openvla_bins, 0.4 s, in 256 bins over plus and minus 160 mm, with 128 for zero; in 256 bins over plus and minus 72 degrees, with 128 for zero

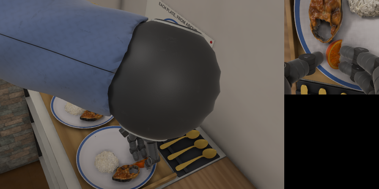R 6 208 876, -2 86 51, -50 -45 74, 26, tips 0 -25 177, 15 23 178, -15 24 178. Base. Camera 771, 12 -74 -66

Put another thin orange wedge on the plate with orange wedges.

125 99 125 128 127 127 45 128 128 128 128 128 128 128 128 128 128 128 128
